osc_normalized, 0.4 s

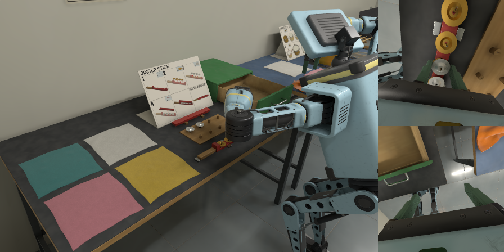R 394 -285 230, 0 0 -100, 0 -100 0, 110. L 389 322 30, 0 0 -100, 100 4 0, 42. Base. Camera -328 1261 749, 64 -57 -51, -65 -76 3

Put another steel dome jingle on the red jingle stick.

[0.000, 0.000, 0.000, 0.000, 0.000, 0.000, -1.00, -0.002, 0.001, 0.000, 0.007, -0.006, 0.000, -0.06, 0.000, 0.000, 0.000]
